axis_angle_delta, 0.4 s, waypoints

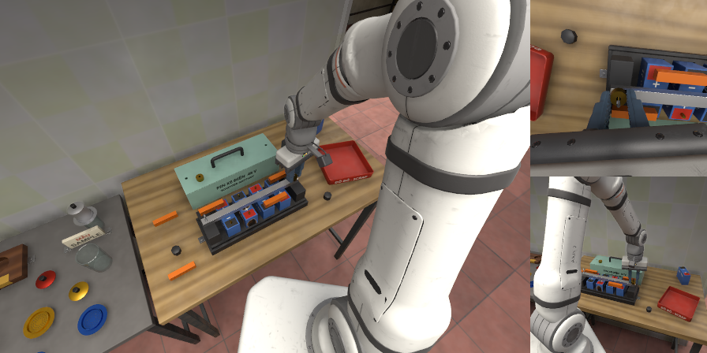R 434 139 857, 1 0 -100, -75 66 -1, 21. Base. Head 8 53. Camera -3 160 1410, 60 9 -79, 14 -99 0

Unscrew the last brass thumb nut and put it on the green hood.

position: 0.1 0.0 0.0; rotation: -0.01 0.00 1.00 51.2; gripper: 0.0
base: 0.0 0.0 0.0
head: -0.1 -0.1
